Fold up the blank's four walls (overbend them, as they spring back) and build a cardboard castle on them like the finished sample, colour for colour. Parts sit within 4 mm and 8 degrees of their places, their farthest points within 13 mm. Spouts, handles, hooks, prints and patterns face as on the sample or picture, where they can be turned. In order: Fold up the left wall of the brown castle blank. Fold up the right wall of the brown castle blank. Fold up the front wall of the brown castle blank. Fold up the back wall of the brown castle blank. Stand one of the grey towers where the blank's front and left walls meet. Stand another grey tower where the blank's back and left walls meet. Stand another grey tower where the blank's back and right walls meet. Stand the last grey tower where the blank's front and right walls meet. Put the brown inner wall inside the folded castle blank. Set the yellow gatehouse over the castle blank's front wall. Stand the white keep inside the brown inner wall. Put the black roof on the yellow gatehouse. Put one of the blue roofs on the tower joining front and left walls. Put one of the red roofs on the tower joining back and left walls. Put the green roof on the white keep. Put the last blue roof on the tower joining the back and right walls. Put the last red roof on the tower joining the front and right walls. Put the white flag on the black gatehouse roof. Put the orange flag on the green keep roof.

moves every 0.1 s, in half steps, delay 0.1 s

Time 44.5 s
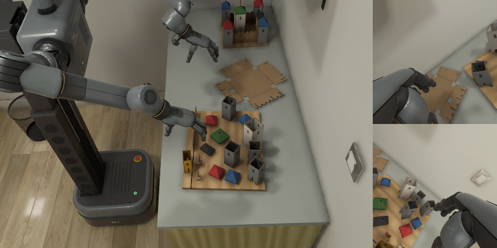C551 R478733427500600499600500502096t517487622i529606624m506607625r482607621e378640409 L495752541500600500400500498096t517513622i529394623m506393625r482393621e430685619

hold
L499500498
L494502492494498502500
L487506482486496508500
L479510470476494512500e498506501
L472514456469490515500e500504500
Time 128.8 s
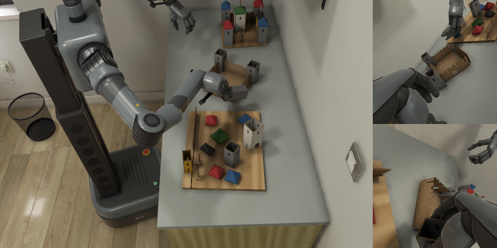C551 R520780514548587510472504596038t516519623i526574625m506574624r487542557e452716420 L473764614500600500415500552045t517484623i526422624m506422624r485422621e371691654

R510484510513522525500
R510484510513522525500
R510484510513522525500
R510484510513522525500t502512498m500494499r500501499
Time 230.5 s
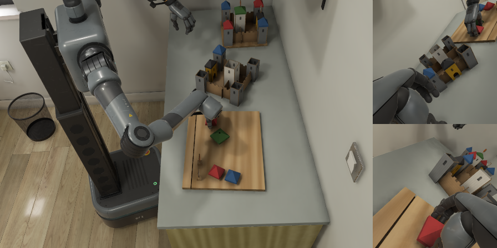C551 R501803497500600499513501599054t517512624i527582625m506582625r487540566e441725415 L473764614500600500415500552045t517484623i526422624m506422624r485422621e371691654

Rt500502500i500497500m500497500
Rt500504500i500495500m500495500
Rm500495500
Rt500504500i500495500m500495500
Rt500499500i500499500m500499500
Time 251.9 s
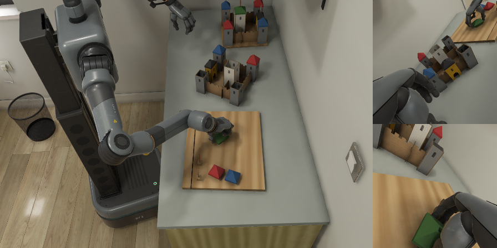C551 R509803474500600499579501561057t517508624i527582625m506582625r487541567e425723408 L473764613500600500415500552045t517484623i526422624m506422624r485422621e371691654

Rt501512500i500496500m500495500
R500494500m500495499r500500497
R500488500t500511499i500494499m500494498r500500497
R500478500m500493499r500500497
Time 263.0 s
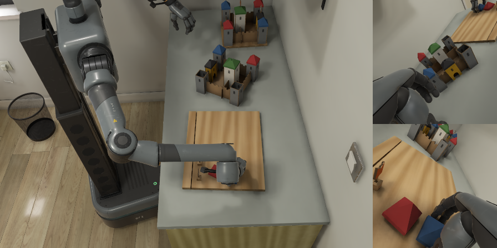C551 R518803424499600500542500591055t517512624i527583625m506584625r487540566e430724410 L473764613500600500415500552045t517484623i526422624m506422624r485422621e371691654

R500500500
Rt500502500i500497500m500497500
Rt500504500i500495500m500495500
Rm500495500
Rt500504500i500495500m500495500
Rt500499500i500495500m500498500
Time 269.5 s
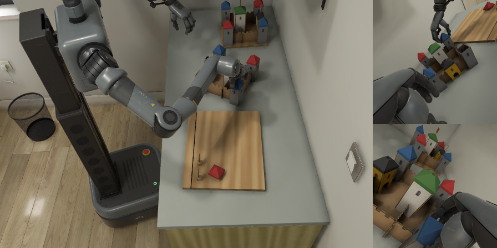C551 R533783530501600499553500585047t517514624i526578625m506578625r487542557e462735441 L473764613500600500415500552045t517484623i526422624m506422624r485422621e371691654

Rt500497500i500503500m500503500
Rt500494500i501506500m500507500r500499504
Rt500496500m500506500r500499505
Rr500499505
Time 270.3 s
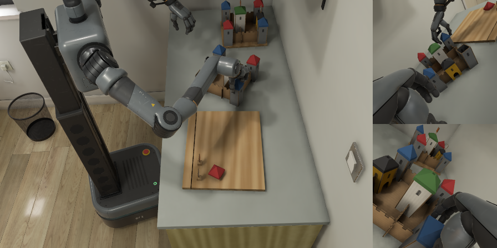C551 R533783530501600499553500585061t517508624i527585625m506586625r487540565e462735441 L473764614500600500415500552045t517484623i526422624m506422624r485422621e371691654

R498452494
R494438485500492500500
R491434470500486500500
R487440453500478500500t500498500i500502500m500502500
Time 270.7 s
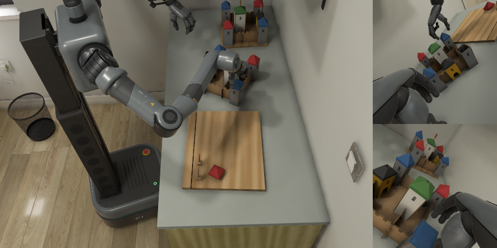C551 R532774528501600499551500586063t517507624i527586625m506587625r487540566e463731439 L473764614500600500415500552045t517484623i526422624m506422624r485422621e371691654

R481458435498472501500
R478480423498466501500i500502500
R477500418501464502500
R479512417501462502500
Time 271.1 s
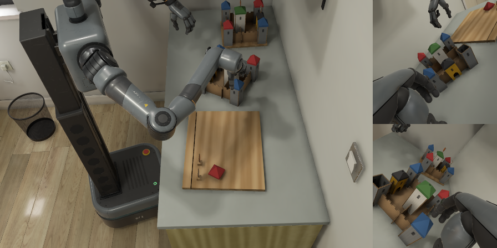C551 R528764514502600500530500595066t517505624i527588625m506589625r487540566e458723427 L473764613500600500415500552045t517484623i526422624m506422624r485422621e371691654

R478522416498462501500
R478526416498464501500
R477526418498464501500
R479526417498464501500
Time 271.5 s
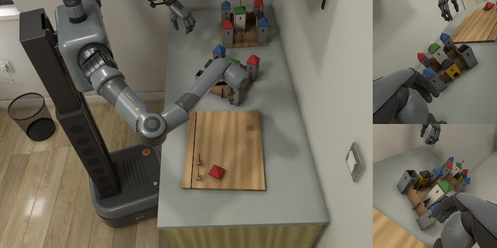C551 R523768498502600500507500600067t517505624i527588625m506589625r487540566e453721422 L473764613500600500415500552045t517484623i526422624m506422624r485422621e371691654

R477526418498464501500e483488483
R477526418498464501500e485490486
R479526417498464501500e488492489
R477526418500464503500e491492491
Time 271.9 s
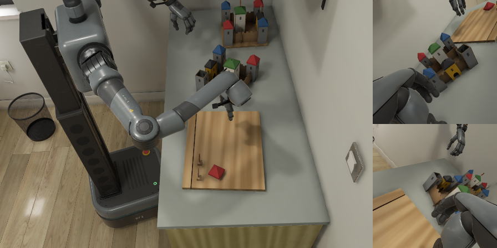C551 R518773481502600500480500598067t517505624i527588625m506589625r487540566e448719417 L473764614500600500415500552045t517484623i526422624m506422624r485422621e371691654

R477526418498464501500
R479526417498462501500
R478524420498464501500
R478524420497464502500
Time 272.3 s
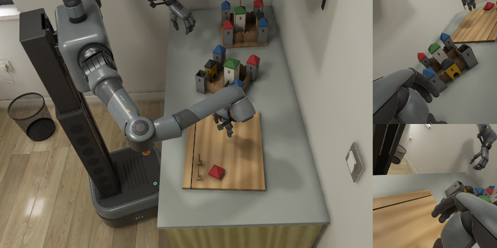C551 R513778463501600501454500589067t517505624i527588625m506589625r487540566e445717415 L473764613500600500415500552045t517484623i526422624m506422624r485422621e371691654

R477526418497464502500
R477526418498462501500
R477524418498464501500
R478524423498466501500
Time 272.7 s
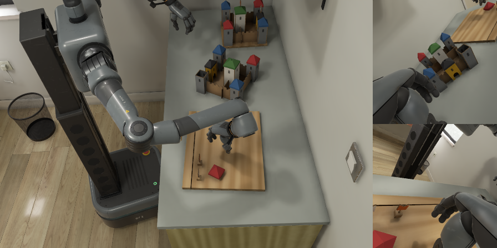C551 R507784444500600500429500570067t517505624i527588625m506589625r487540566e444717414 L473764614500600500415500552045t517484623i526422624m506422624r485422621e371691654

R481524431498468501500
R485524447498476501500
R492522474499488498500
R497518492499494498500
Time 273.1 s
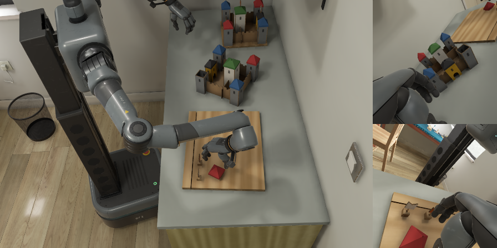C551 R504788431499600500417499556067t517505624i527588625m506589625r487540566e443717414 L473764613500600500415500552045t517484623i526422624m506422624r485422621e371691654

hold
R500500500
hold
hold
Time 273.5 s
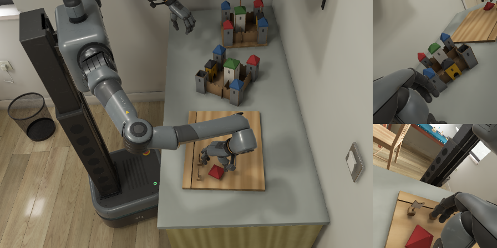C551 R503790430500600500416500554067t517505624i527588625m506589625r487540566e443718414 L473764614500600500415500552045t517484623i526422624m506422624r485422621e371691654

R500508500
R502516499t500501500i500498500m500497500
R502528499498502501500i500499500m500499499
R500538500t500506500i500497500m500497499r500501498
R500542500t500499500i500499500m500499500r500501500
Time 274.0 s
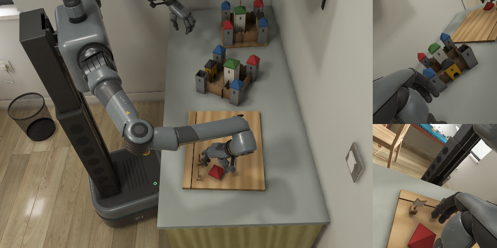C551 R503795430499600499416500554065t517506624i527587625m506587624r487540566e444721416 L473764613500600500415500552045t517484623i526422624m506422624r485422621e371691654

R500538500t500502500i500498500m500497500
R500528500i500498500r500500501
R498520501t500503500i500497500m500497500
Rt500499500i500499500m500499500
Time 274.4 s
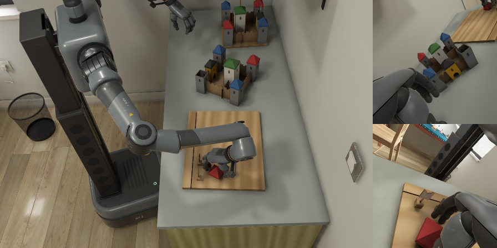C551 R503802430499600499416500554060t517508624i527585625m506584624r487541566e445725417 L473764613500600500415500552045t517484623i526422624m506422624r485422621e371691654

Rt500504500i500497500m500497500r500500499
R500500500t500501500i500499500m500499500r500499500
Ri500499500m500499500
Rt500501500i500497500m500498500r500500501
Rt500504500i500495500m500495500
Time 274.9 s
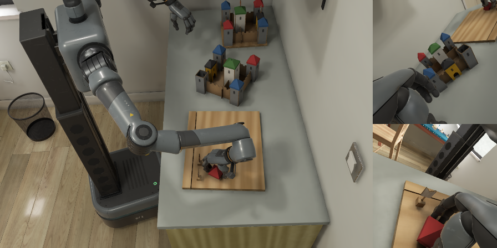C551 R503803430499600499416500554055t517510624i527582625m506582624r487540566e445725418 L473764614500600500415500552045t517484623i526422624m506422624r485422621e371691654

hold
Rt500504500i500495500m500495500
Rt500504500i500495500m500495500
Rt500499500i500495500m500501500
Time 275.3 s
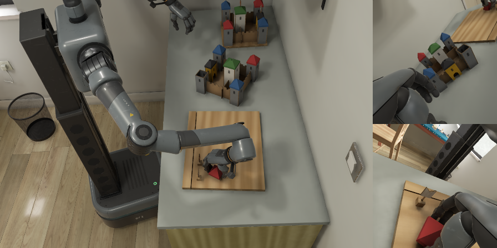C551 R503803430499600499416500554046t517513624i526576625m506576625r487540567e445725418 L473764613500600500415500552045t517484623i526422624m506422624r485422621e371691654

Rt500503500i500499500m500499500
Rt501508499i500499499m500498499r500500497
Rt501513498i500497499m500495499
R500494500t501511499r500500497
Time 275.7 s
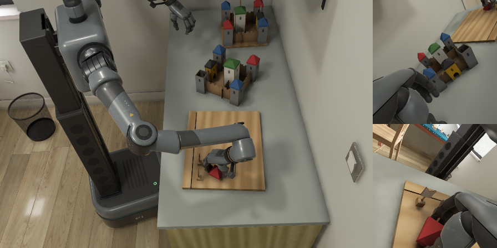C551 R503803430499600499416500554046t517514624i526576625m506576624r487540565e445725418 L473764613500600500415500552045t517484623i526422624m506422624r485422621e371691654

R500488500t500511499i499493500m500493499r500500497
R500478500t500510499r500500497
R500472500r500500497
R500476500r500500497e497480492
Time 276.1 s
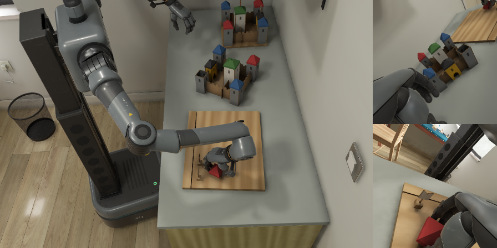C551 R503799430499600499416500554044t516514624i526576625m506575625r487540561e444723416 L473764613500600500415500552045t517484623i526422624m506422624r485422621e371691654

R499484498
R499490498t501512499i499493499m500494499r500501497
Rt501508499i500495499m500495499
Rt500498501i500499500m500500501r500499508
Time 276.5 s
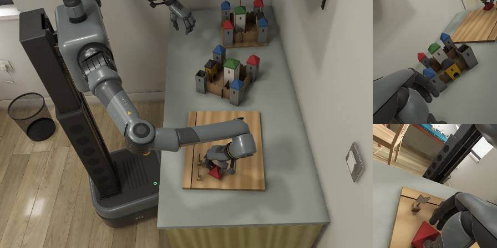C551 R503796430499600499416500554024t517527623i525568624m506568623r487541558e444721416 L473764613500600500415500552045t517484623i526422624m506422624r485422621e371691654

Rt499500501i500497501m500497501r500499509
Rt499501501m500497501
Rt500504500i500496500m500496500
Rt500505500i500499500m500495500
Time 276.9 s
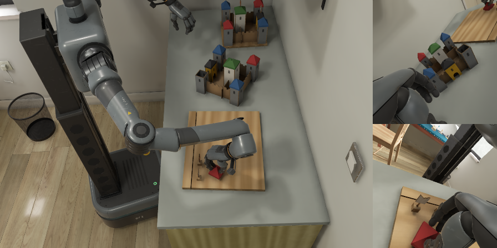C551 R503796430499600499416500554022t517527624i525566625m506565625r487540566e444721416 L473764613500600500415500552045t517484623i526422624m506422624r485422621e371691654

Rt500499500m500499500
R500500500t500499500
R500500500i500501500m500501500
R500500500500502500500t500499500i500502500m500502500
Rt500498500i500503500m500503500
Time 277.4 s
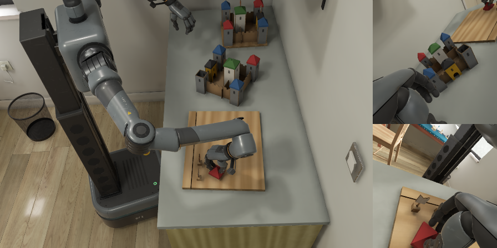C551 R503796430499600499416500554023t517526624i525566625m506565625r487540566e444721416 L473764613500600500415500552045t517484623i526422624m506422624r485422621e371691654

R500498500t500497500i500503500m500504500
R500498500500502500500t500494500i501507500m500507500
R500498500t500489500i501511500m500511500
Rt500485500i501515500m500515500
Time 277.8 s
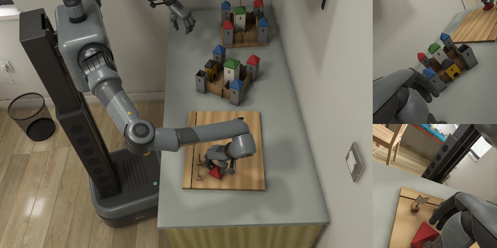C551 R503796430499600499417500556034t517521624i526572625m506571625r487540566e444721415 L473764613500600500415500552045t517484623i526422624m506422624r485422621e371691654

R500498500t500485500i501514500m500515500
R500498500500502500500
hold
R500498500
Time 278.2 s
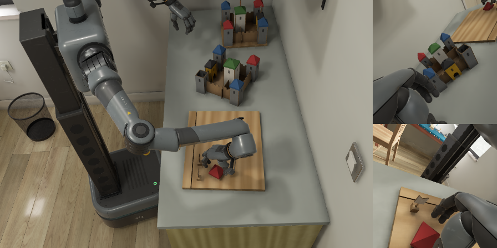C551 R503796430499600499417500556065t516505624i527587625m506588625r487540566e444721415 L473764614500600500415500552045t517484623i526422624m506422624r485422621e371691654

R501498502500502500500
R501500502t500502500i500499500m500498500
R501508502502504499500t500501500i500501500m500499500
R500518500502504499500t501505500i500499500m500497500r500500499
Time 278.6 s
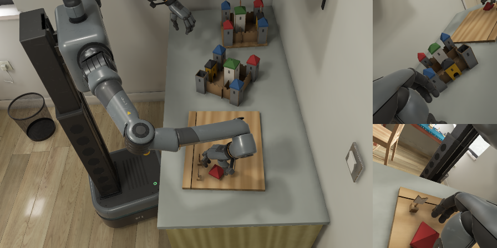C551 R503796430499600499418500557066t516505624i527588625m506587625r487540566e444721415 L473764614500600500415500552045t517484623i526422624m506422624r485422621e371691654

R498528501t500502500i500498500m500499500r500500501
R500532500t500502500i500499500m500498500r500500499
R500526500m500498500r500500501
R501518502t500503500i500497500m500497500
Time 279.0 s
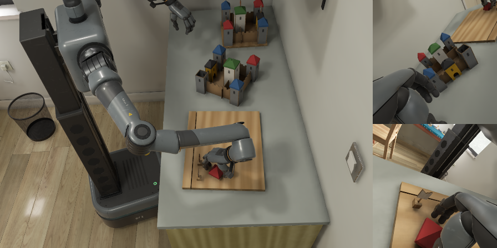C551 R503802430499600500419500559061t517508624i527587625m506585625r487540566e444724417 L473764613500600500415500552045t517484623i526422624m506422624r485422621e371691654

R500508500
hold
Ri500501500m500498500
Rt500505499i500499499m500496499r500500498
Rt500503500i500497500m500497500r500500499
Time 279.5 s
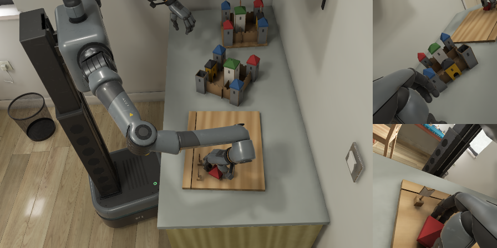C551 R503803430500600500419500559056t517511624i527584625m506582625r487540567e444725417 L473764613500600500415500552045t517484623i526422624m506422624r485422621e371691654

Rt500504500i500496500m500495500
Rt500504500i500495500m500495500r500500501
Rt500504500i500495500m500495500
Rt500499500i500495500m500500499
